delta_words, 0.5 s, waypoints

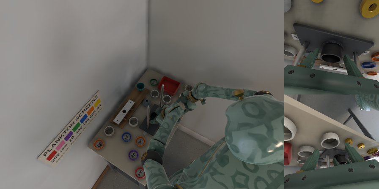R 213 1000 550, -52 85 -10, 19 0 -98, 74. L 64 1008 499, -46 85 27, -51 -1 -86, 72. Base. Camera 1051, -1 83 55, 100 1 0

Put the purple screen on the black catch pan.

R right 0 cw 1 L right 9 up 14 near 5 tipaway 0 B500500500
